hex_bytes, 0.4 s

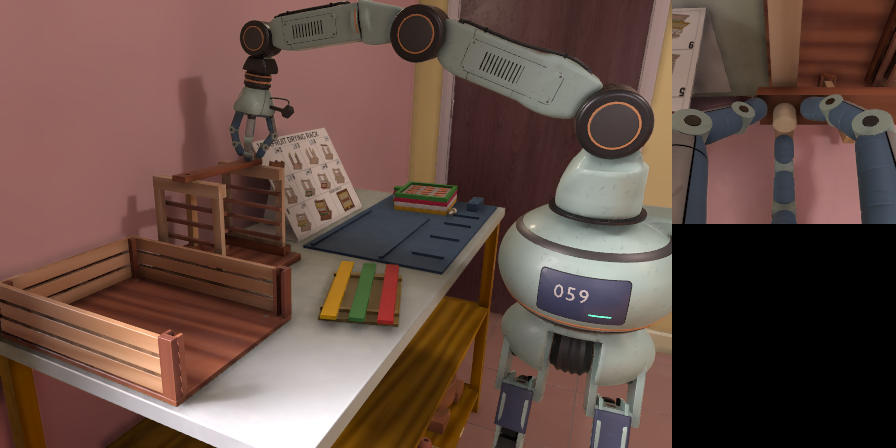R -197 197 1195, -15 99 7, -85 -9 -52, 33, tips 0 -25 146, 21 12 146, -21 12 147. Base. Camera 1253, 0 30 96, 100 -2 0

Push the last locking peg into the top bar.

7F88067C6800800800C4D800800800800800800800800800800800800
